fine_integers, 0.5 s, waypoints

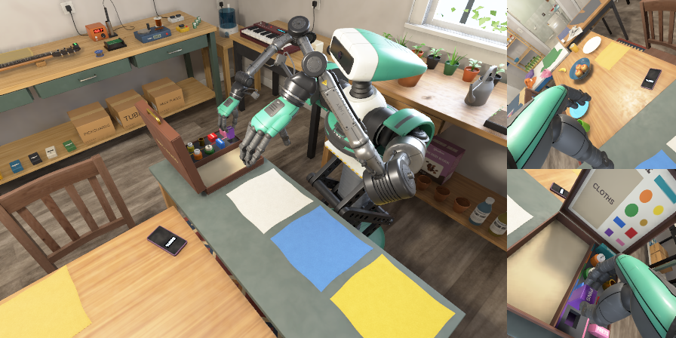R 410 -396 913, 1 0 -100, 98 20 1, 23, tips 15 27 124, 23 66 125, 6 65 126, -10 42 56, -22 42 51. L 533 174 1245, 0 -1 -100, -100 0 0, 96, tips 15 12 123, 21 -106 124, 4 -106 125, -13 -107 122, -28 -104 102. Base. Camera 807 680 1717, -31 -66 -68, -89 46 -4
41003,-39557,91282,19847,24226,56,2340,1514,2702,12415,2318,6575,12539,613,6509,12550,-970,4215,5629,-2178,4165,5109,53330,17382,124457,22175,-22221,105,9600,1506,1202,12308,2107,-10567,12423,400,-10621,12530,-1253,-10690,12154,-2813,-10438,10221,0,0,0

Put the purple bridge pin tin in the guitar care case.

39665,-42894,87437,19829,24253,-34,867,1619,3962,12064,2247,6091,12333,559,5777,12342,-1062,4196,5602,-2109,4073,5183,53344,17349,124477,22194,-22213,3,9600,1506,1202,12308,2107,-10567,12423,400,-10621,12530,-1253,-10690,12154,-2813,-10438,10221,-2,-6,-4
